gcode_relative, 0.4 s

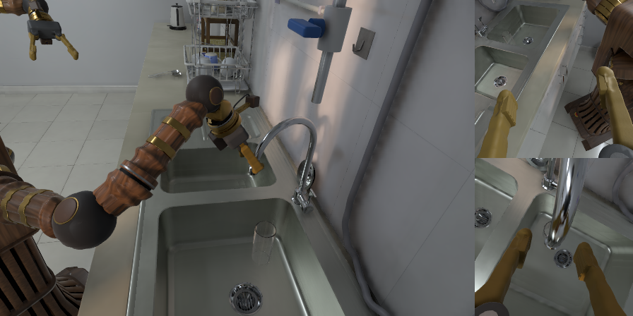R 453 -651 414, 47 -28 -84, -51 -86 0, 55. L 401 51 525, -29 -80 -53, -96 27 12, 100. Camera -39 -919 799, 70 43 -57, 56 -83 7

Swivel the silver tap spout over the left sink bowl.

T1 G91 G1 X5.0 Y-3.6 Z-8.2 A0.0 B-0.2 C0.0 S55.3
